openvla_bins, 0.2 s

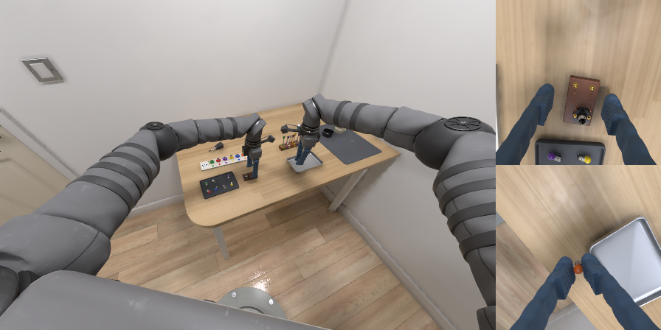R 233 -21 748, 0 69 73, 3 -73 68, 9. L 21 23 809, 0 69 73, 31 69 -65, 58. Camera 1427, 0 -69 -73

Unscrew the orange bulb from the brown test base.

128 128 128 128 128 128 18 96 120 131 129 128 128 135
